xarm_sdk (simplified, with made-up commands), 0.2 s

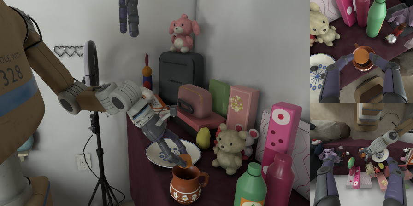R 336 -86 482, 0 0 -100, 0 100 0, 126, tips 0 -74 146, 0 74 147. L 481 -59 133, 61 -30 -73, -44 -90 -1, 32, tips 0 25 146, 0 -24 146. Camera 267 -577 496, 23 91 -34, 97 -25 0
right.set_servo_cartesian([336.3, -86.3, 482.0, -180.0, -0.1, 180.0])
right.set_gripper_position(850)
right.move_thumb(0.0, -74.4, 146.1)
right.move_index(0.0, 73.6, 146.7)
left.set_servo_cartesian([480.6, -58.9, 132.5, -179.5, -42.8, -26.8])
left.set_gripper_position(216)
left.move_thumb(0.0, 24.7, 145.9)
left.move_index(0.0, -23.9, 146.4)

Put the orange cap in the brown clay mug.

right.set_servo_cartesian([336.4, -86.1, 482.1, -180.0, 0.0, 180.0])
left.set_servo_cartesian([480.1, -60.3, 132.4, -179.7, -42.9, -26.7])
left.set_gripper_position(118)
left.move_thumb(0.0, 15.2, 143.1)
left.move_index(0.0, -9.9, 142.4)
